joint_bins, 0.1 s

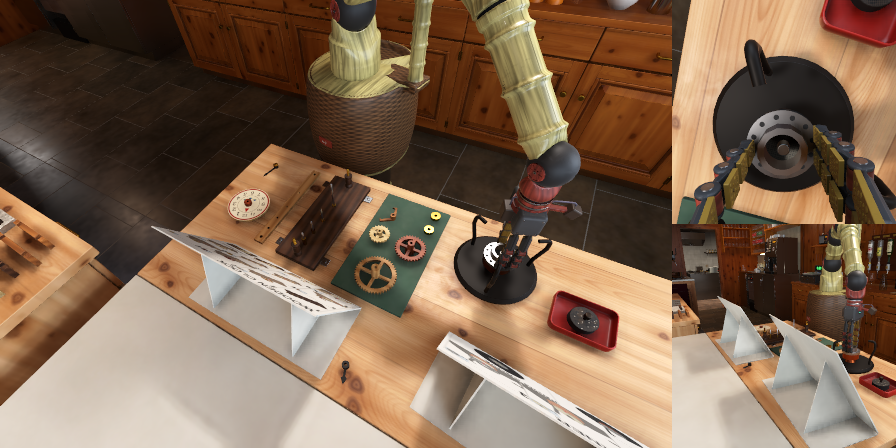R joints -71 44 26 63 0 46 129, 263 675 91, 0 0 -100, 85 53 -1, 62. Torso joints 298. Base. Camera 838 736 810, -41 -47 -78, -68 73 -8

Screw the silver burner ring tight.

128 128 128 128 128 128 87 121 128 128 128 128
